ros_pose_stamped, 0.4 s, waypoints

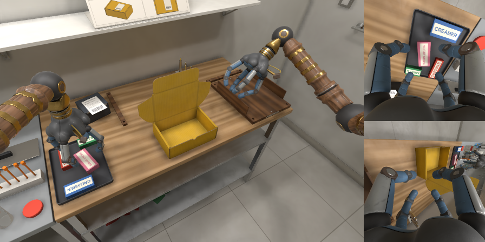R 702 -280 1043, 0 71 -70, 71 50 50, 64, tips 0 -42 179, 42 0 179, 0 42 179, -42 0 178. L 749 390 967, -1 0 -100, -88 47 1, 104, tips 0 62 179, 62 0 179, 0 -62 179, -62 0 179. Base. Camera 164 308 1607, 60 -36 -72, -49 -87 3
right_pose: {position: {x: 0.7018, y: -0.2802, z: 1.0428}, orientation: {x: -0.354, y: -0.853, z: -0.355, w: 0.148}}
right_gripper: {position: 0.0640}
right_thumb: {thumb_x: 0.0000, thumb_y: -0.0416, thumb_z: 0.1786}
right_index: {index_x: 0.0418, index_y: -0.0001, index_z: 0.1786}
right_middle: {middle_x: 0.0005, middle_y: 0.0420, middle_z: 0.1787}
right_ring: {ring_x: -0.0421, ring_y: 0.0001, ring_z: 0.1784}
left_pose: {position: {x: 0.7487, y: 0.3904, z: 0.9671}, orientation: {x: 0.514, y: -0.858, z: -0.003, w: 0.002}}
left_gripper: {position: 0.1044}
left_thumb: {thumb_x: 0.0000, thumb_y: 0.0619, thumb_z: 0.1793}
left_index: {index_x: 0.0620, index_y: 0.0002, index_z: 0.1793}
left_middle: {middle_x: 0.0001, middle_y: -0.0621, middle_z: 0.1790}
left_ring: {ring_x: -0.0618, ring_y: 0.0000, ring_z: 0.1793}
base: {forward: 0.0000, left: 0.0000, turn_left: 0.000}

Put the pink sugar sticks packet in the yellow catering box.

right_pose: {position: {x: 0.7003, y: -0.2806, z: 1.0439}, orientation: {x: -0.354, y: -0.853, z: -0.356, w: 0.147}}
right_gripper: {position: 0.0643}
right_thumb: {thumb_x: 0.0000, thumb_y: -0.0422, thumb_z: 0.1785}
right_index: {index_x: 0.0419, index_y: -0.0001, index_z: 0.1786}
right_middle: {middle_x: 0.0004, middle_y: 0.0422, middle_z: 0.1787}
right_ring: {ring_x: -0.0422, ring_y: 0.0002, ring_z: 0.1784}
left_pose: {position: {x: 0.7475, y: 0.3905, z: 0.9534}, orientation: {x: 0.514, y: -0.858, z: -0.002, w: 0.000}}
left_gripper: {position: 0.1027}
left_thumb: {thumb_x: 0.0000, thumb_y: 0.0599, thumb_z: 0.1793}
left_index: {index_x: 0.0600, index_y: 0.0002, index_z: 0.1793}
left_middle: {middle_x: 0.0001, middle_y: -0.0611, middle_z: 0.1790}
left_ring: {ring_x: -0.0598, ring_y: 0.0000, ring_z: 0.1793}
base: {forward: 0.0003, left: 0.0001, turn_left: 0.000}
